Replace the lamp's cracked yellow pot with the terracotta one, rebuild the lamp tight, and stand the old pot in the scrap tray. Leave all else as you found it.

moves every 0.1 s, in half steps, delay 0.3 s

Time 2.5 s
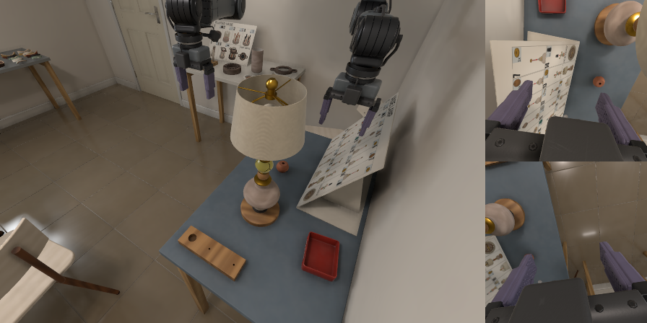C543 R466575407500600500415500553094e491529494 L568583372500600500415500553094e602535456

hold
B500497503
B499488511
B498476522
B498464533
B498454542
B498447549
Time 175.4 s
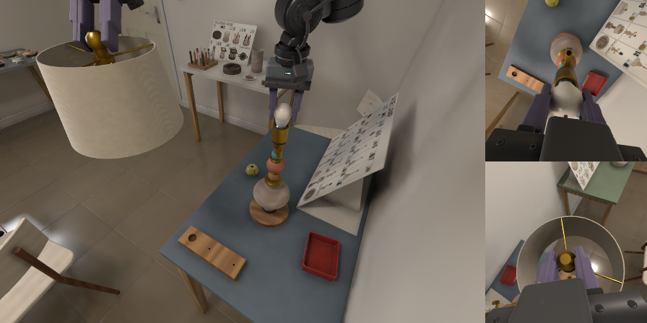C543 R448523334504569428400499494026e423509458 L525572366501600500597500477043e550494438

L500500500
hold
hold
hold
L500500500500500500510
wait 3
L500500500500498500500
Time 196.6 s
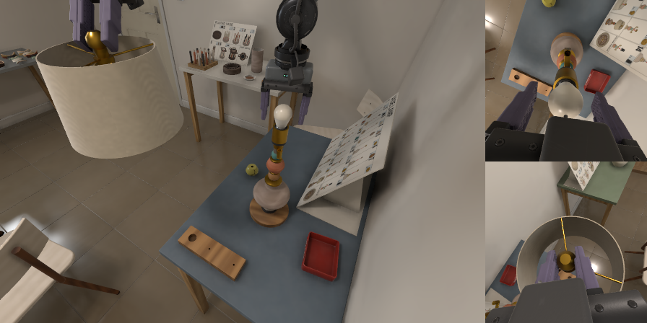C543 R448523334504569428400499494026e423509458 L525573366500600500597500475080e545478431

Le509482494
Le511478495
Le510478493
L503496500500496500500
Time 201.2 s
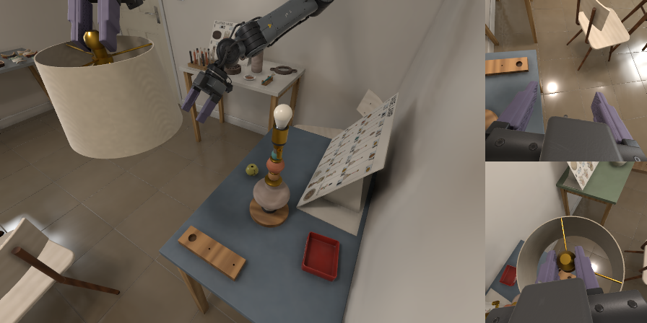C543 R448523334503569428400499495026e418510457 L461591400447571454435500576080e561521472

R466498501500508500500 B496489520
R464498502500508500500 B496488521
R462498502500510500500 B496488522
R462500502500510500500 B496487523
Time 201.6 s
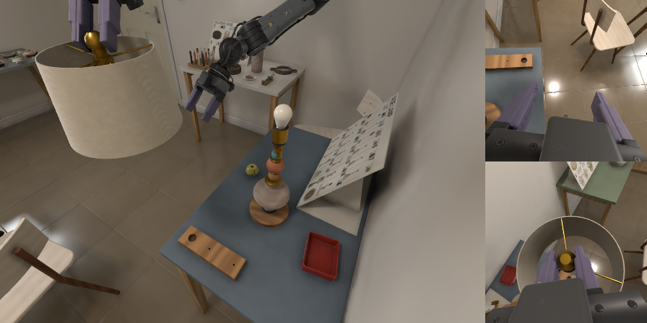C543 R448523334503569427400499495026e415511455 L465591401450571451430500572080e560520479

R461500502500510500500 B496487523
R459498503500510500500 B495487524
R462498503499508498500 B495487524
R460500503500510500500 B496487524
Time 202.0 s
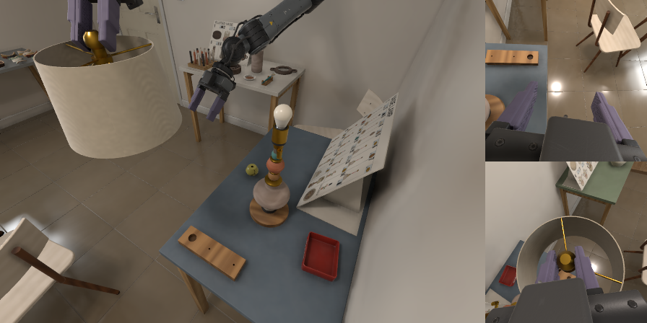C543 R447523334503569428400499495026e411512453 L468591402454571447425500566080e558521486

R457498501500510500500 B496487524
R460498501500510500500 B495487524
R459500503500510500500 B495487523
R462498503498510501500 B496487523
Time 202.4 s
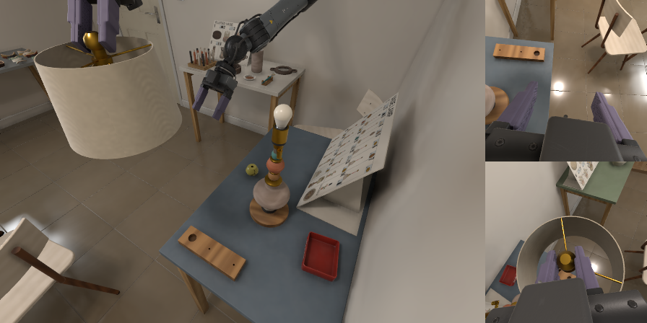C543 R447523334503569428400499495026e408513451 L471591403457571444421500561080e555521494

R461498503498508501500 B496487523
R461500502500508500500 B496488523
R462500503500510500500 B495488522
R466498501500510500500 B496488522
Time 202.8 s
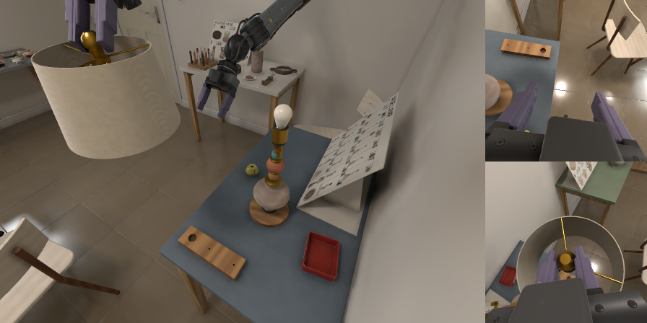C543 R447523334503569427400499495026e403514449 L475591404461571441416500555080e552521501

R464498501500508500500 B496489521
R468498501500508500500 B496489520
R470500504500508500500 B496490519
R469498502500506500500 B497490518
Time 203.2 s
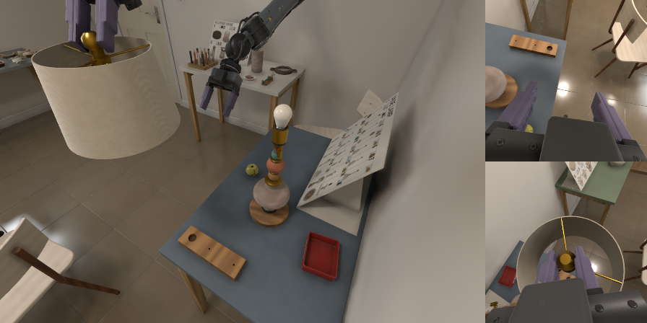C543 R447523334503569428400499495026e400515446 L478591406465571439413500549080e548521508

R473498500500506500500 B497491516
R475498499500506500500 B497492515
R476500503500506500500 B497492514
R478498502500506500500 B497493513
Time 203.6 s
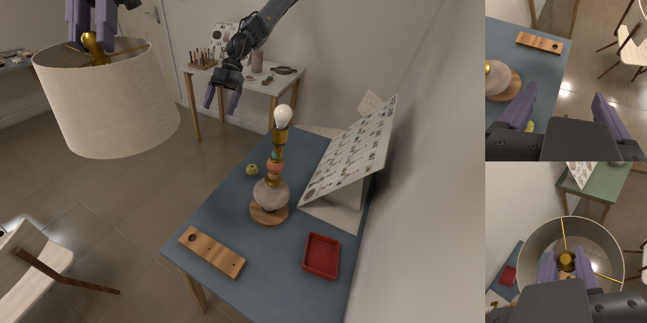C543 R447523334503569428400499495026e397515444 L481591408469571437410500544080e545521513

R480498501498504501500 B498494512
R484500500498504500500 B498495510
R487500499500504500500 B498495508
R488496501 B499496507
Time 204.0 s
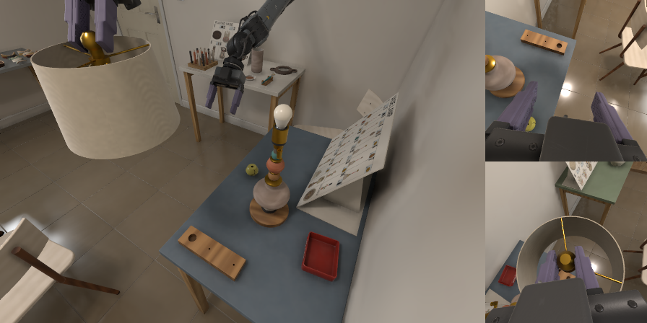C543 R446523334503569428400499495026e394516442 L483591409472571435408500540080e542521517

R492496500500502500500 B499497506
R496500499 B499498504
R496500501
hold
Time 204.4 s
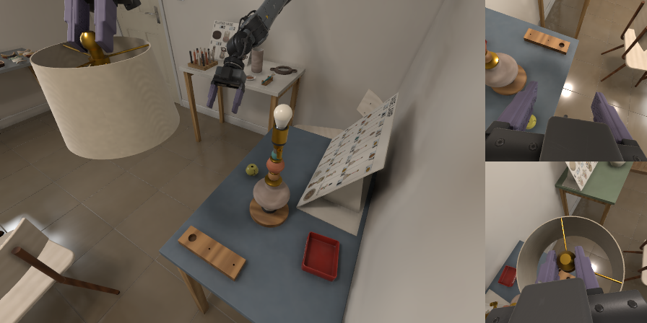C543 R446523334503569428400499495026e393516441 L484591410473571435407500538080e541521519

R498498500 B500499501
R496498501500502500500 B500498503
R492498500 B499497505
R490498500500504500500 B499497506
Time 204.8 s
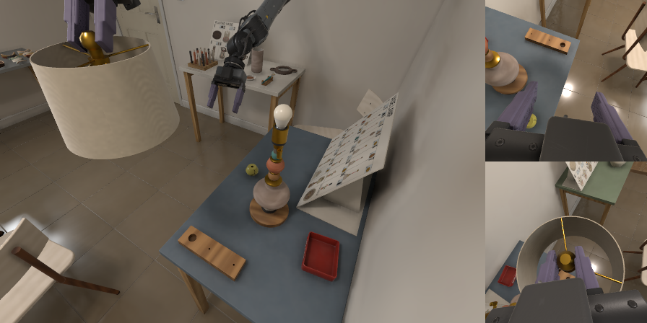C543 R446523334503569428400499495026e393516441 L484591410474571435407500537080e541521519

R486500501 B498496508
R486500501500504500500 B498495509
R482500502500504500500 B498494511
R480498500500504500500 B498494512
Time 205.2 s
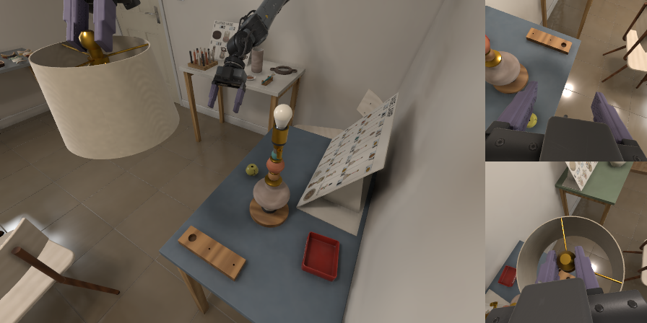C543 R446523334502569428400499496026e392516440 L485591410475571434407500536080e539521520

R478498500500506500500 B497493513
R476498502498506500500 B497492514
R474498502498506500500 B497492515
R474500502500506500500 B497492515
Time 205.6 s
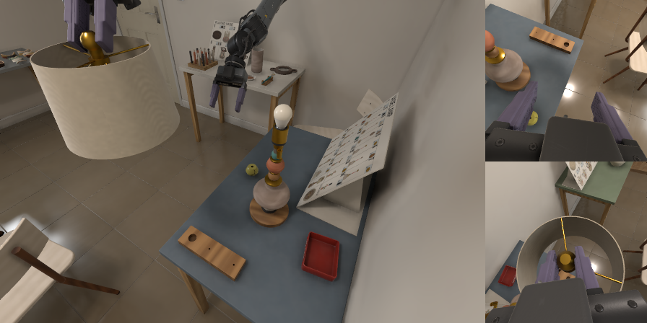C543 R446523334503569428400499495026e390516438 L486591411477571433405500533080e537521524

R472500502500506500500 B497491516
R470498502500506500500 B497491517
R472498501500508500500 B497490517
R472500501500508500500 B497490517
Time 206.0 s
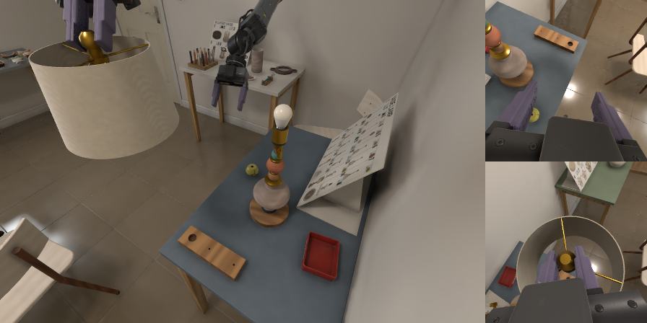C543 R446523334502569427400499495026e387517436 L488591413481571432404500528080e533521528

R470498501500508500500 B497491517
R472498502500506500500 B496491517
R474498502500506500500 B496491517
R470498501500506500500 B497491516
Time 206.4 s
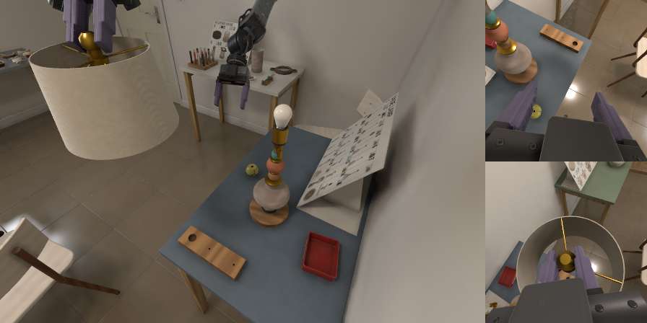C543 R446523334502569428400499496026e384517432 L490591415484571431403500523080e529521532

R474498501500506500500 B497492515
R478500502500506500500 B497492515
R478500502500506500500 B498493514
R478498500498506500500 B498493512
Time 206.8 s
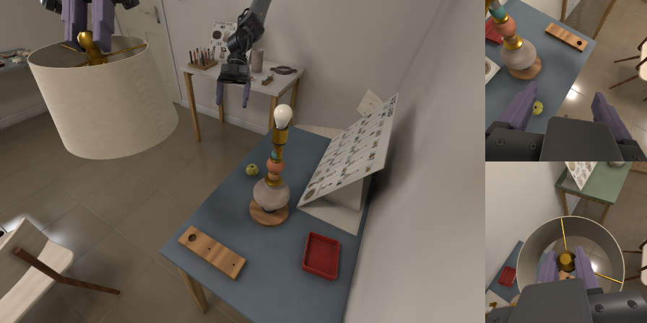C543 R446523334503569428400499495026e381517429 L492591417487571431402500518080e525521535

R482498500 B498494511
R484500502500504500500 B498495510
R488500502 B498495508
R488498500500502500500 B498496507
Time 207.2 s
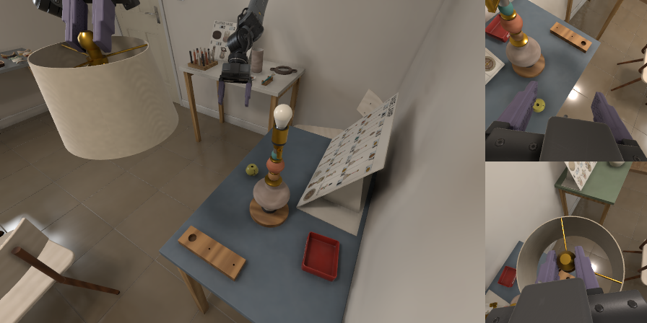C543 R446523334502569427400499496026e379517427 L493591418490571430401500514080e522520538

R490498500500502500500 B499497505
R496498502500502500500 B500498504
R498498500
hold
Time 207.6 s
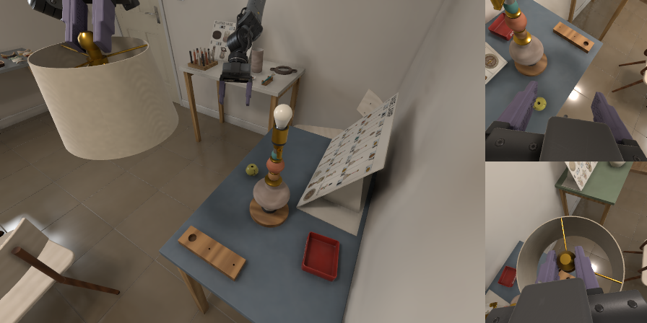C543 R446523334503569428400499495026e378517425 L494591420492571430401500512080e520521540

R498500500
B499499501
R498498500500502500500 B499499502
R496498502 B499499503
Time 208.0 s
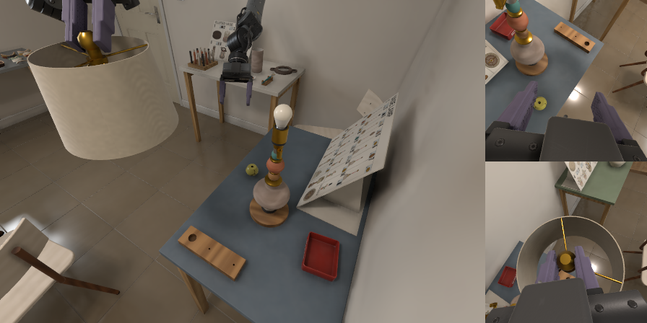C543 R446523334503569428400499495026e378517425 L494591420492571430401500511080e520521540

R496498500 B500499503
R494500500 B500498503
R492500499500502500500 B499497504
R492498501 B499497505
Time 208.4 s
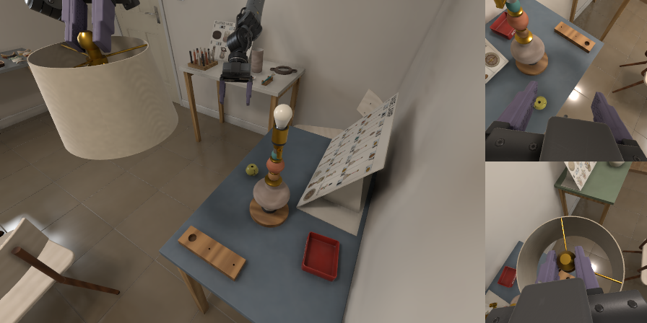C543 R446523334502569428400499496026e377517424 L495591420493571430401500510080e519521540

R492498501500502500500 B499497505
R492498499 B499497505
R488498499498504500500 B499497506
R488500501 B499497506
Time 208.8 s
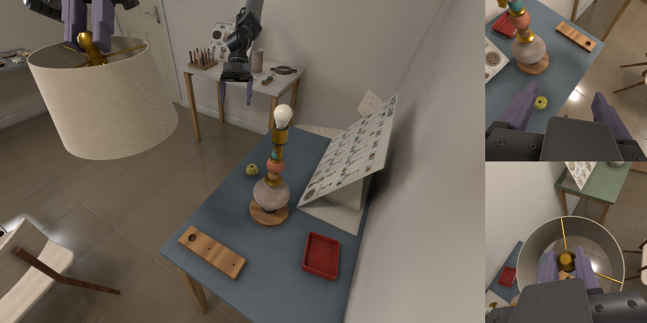C543 R446523334503569428400499495026e377517423 L495591420494571430400500509080e518521541

R490498501500502500500 B498497507
R488498501500502500500 B498496507
R488500501500504500500 B498496507
R486500501 B499496508
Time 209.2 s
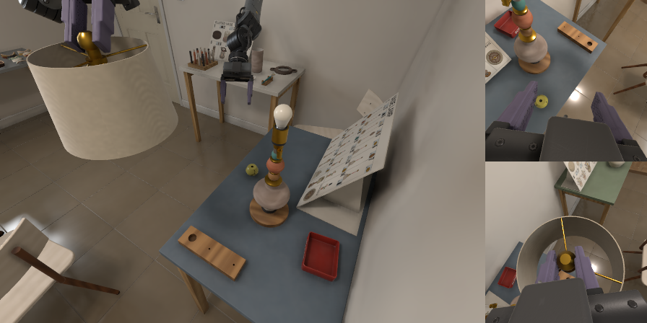C543 R446523334502569427400499496026e375517422 L495591421495571430400500507080e516521543

R488498501500502500500 B499496508
R486498500500504500500 B498495508
R484498500500504500500 B498495508
R486500500500504500500 B498495509
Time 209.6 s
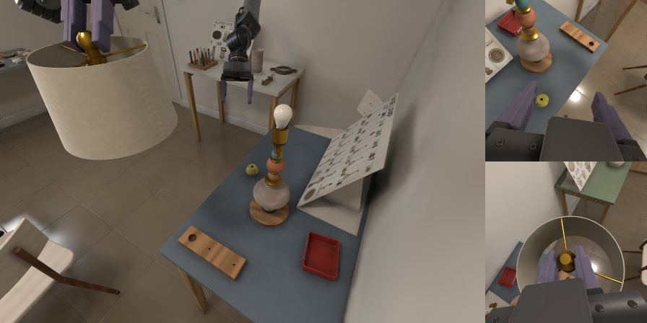C543 R446523334503569428400499495026e374517420 L496591423497571430400500505080e514521544

R488498500500504500500 B499495509
R486498502500504500500 B499495509
R484500502 B498496509
R486500502500504500500 B498496509
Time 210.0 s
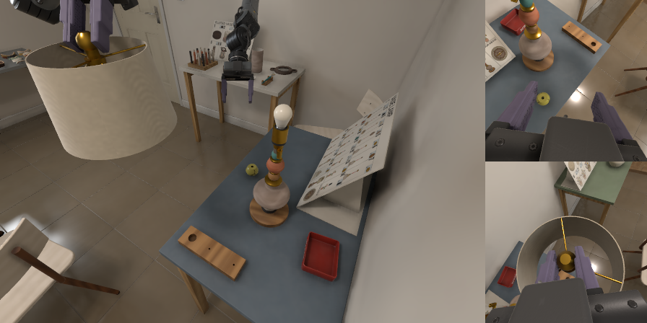C543 R446523334502569428400499496026e373517418 L497591424499571430400500502080e511521546

R486500500 B498495508
R486496498498504500500 B498495508
R486498502 B498495509
R487500502500504500500 B499496509
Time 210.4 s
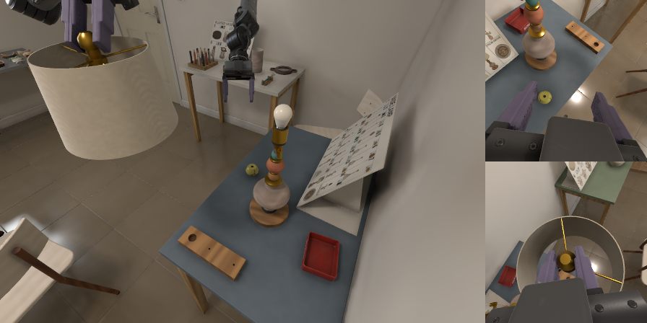C543 R446523334502569428400499496026e372517416 L498591425500571430400500499080e509521547

R486498499 B499496508
R486496499500502500500 B498496507
R485500501500504500500 B498496507
R487500501 B499496507
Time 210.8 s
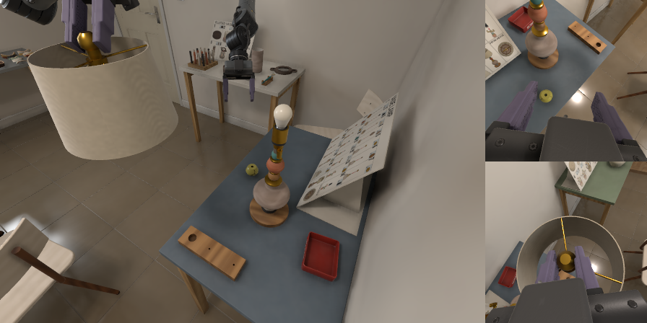C543 R446523333503569427400499496026e370516414 L499591426502571430400500497080e506521549

R490498500500502500500 B499496507
R490498500500502500500 B499496507
R489500502500502500500 B499497506
R491498502500502500500 B499497506
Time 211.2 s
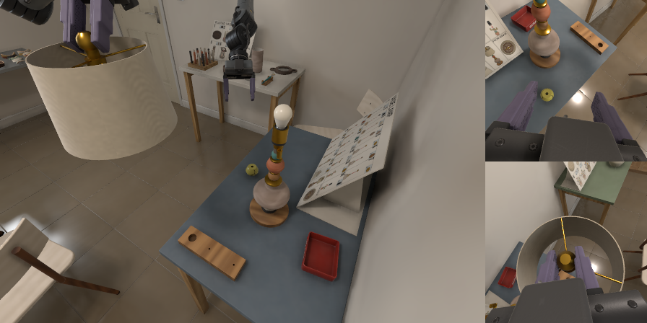C543 R445523333503569428400499496026e369516412 L499591427504571430400500494080e504521550

R494498501500502500500 B499497505
R492500498500502500500 B499497505
R492500500500502500500 B499498504
R494498500 B499498503
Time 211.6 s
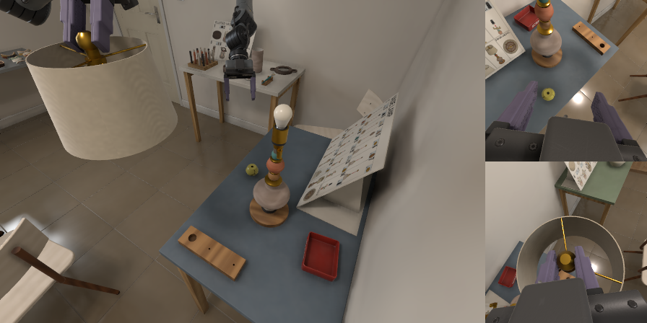C543 R446523334503569428400499496026e369516411 L500591428505571430400500493080e502521551

R496498501500502500500 B499498503
R496498499 B499499503
hold
R498500501 B500499501
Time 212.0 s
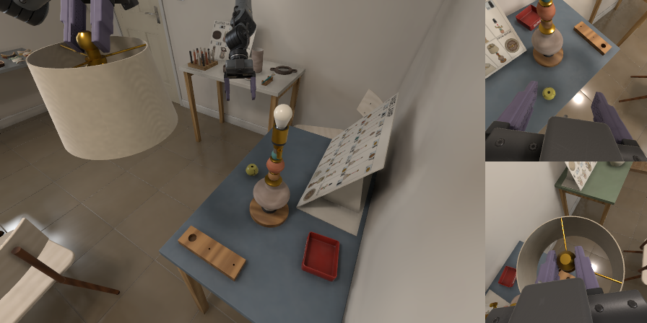C543 R445523333503569428400499496026e368516410 L500591428506571430400500492080e501521551

hold
R496498499 B500499502
R492498500498502499500 B499498505
R483498502500506500500 B498495510
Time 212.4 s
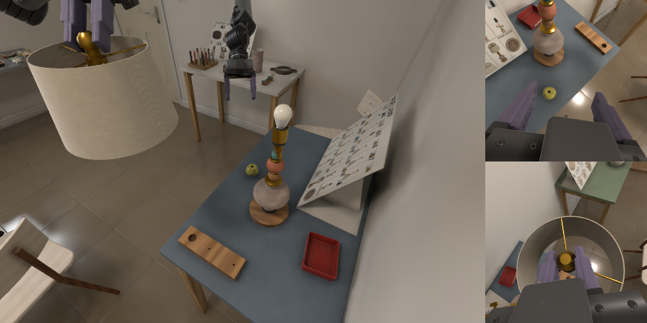C543 R445523334503569428400499496026e368516409 L500591429506571430400500491080e501521551

R475498501499506502500 B497492514
R473498501500506500500 B497491516
R475500501500506500500 B497491516
R480500502500506500500 B497493513
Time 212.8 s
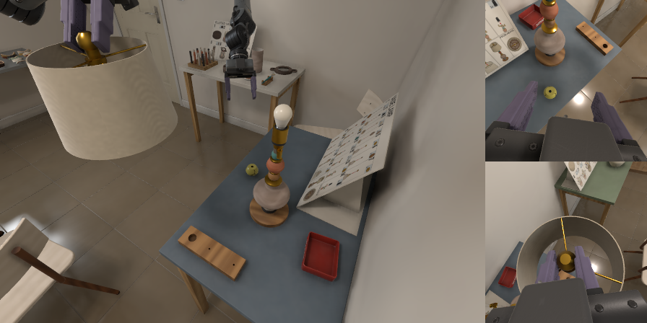C543 R445523334502569428400499496026e366515407 L500591430508571430401500489080e498521553

R487498502 B498495509
hold
hold
R501500498
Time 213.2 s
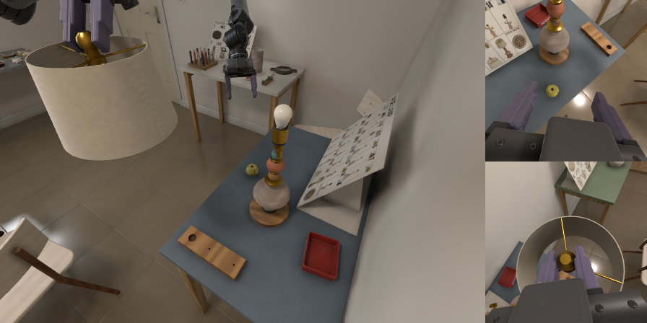C543 R445523333502569428400499496026e365514403 L501591432511571430401500485080e494521554

hold
hold
R506498502500496500500
R531496508500480500500
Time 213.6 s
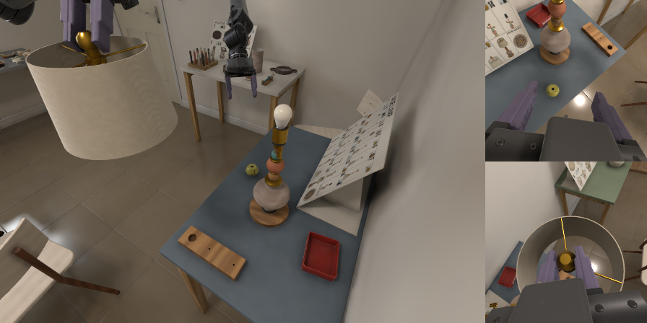C543 R445523333502569428400499496026e365514403 L501591432511571430401500484080e494521554

R561496519500462500500
R585496529500446500500
R595492530500436500500
R597492531500434500500
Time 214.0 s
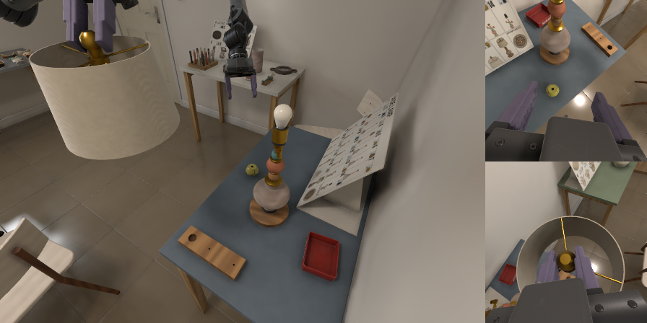C543 R450523335510569429401499485026e370520409 L501591432511571430401500484080e494521554

R597492533498434499500e660516607
R599492538500432500500e669480588
R604492541500428500500e674444565
R609488545500428500500
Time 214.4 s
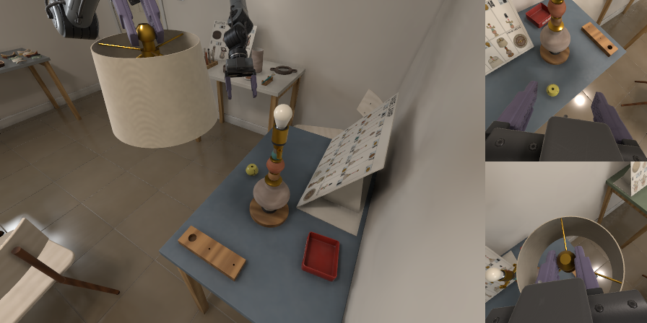C543 R471521341542570442419499441026e400530433 L501591432511571430401500484080e494521554

R607486546500430500500
R603486545500430500500
R602486547500432500500
R600488546500436500500
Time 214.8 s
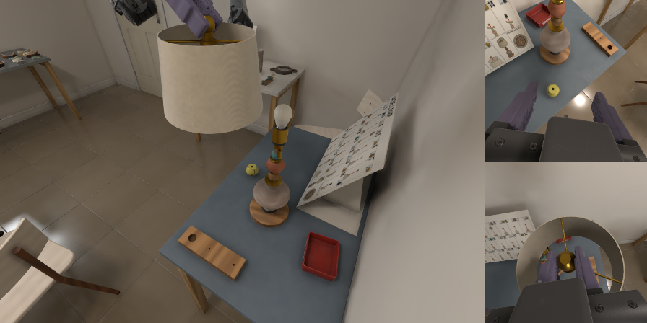C543 R494519351566569472462499408026e434514442 L501591432511571430401500484080e494521554

R596498547500438500500
R580512539500442500500
R552532528500454500500
R527550515499472502500
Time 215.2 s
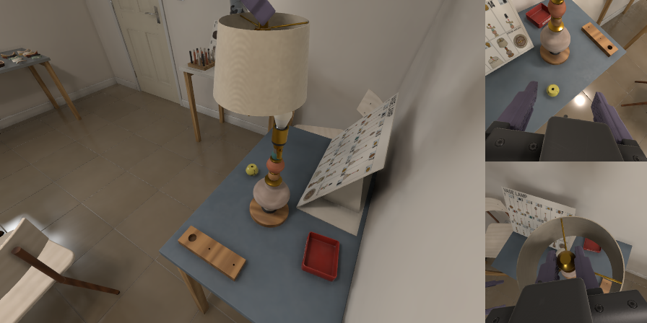C543 R517517361572569509513499401026e445497432 L501591432511571430401500484080e494521554

R509564505499488502500
R499572497
R496572494
R497568497
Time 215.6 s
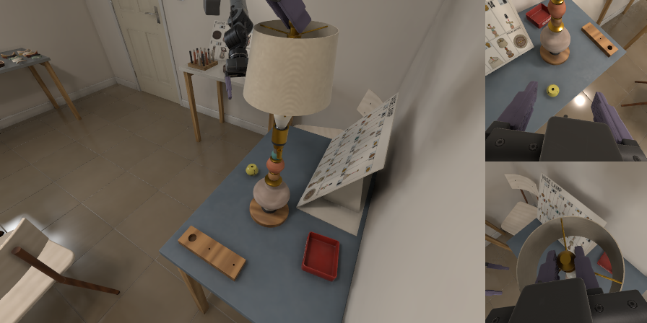C543 R528525367565569530543499410026e442493421 L501591432511571430401500484080e494521554

R497560497500502500500
R497544497
R499518497
R501502498
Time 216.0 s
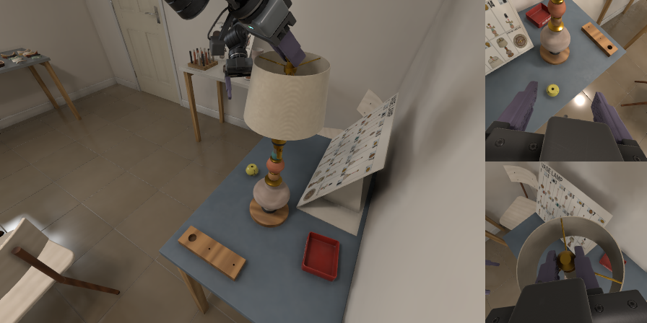C543 R528540367565569530543499410026e438497418 L501591432511571430401500484080e494521554

hold
hold
R500500500
R502502501
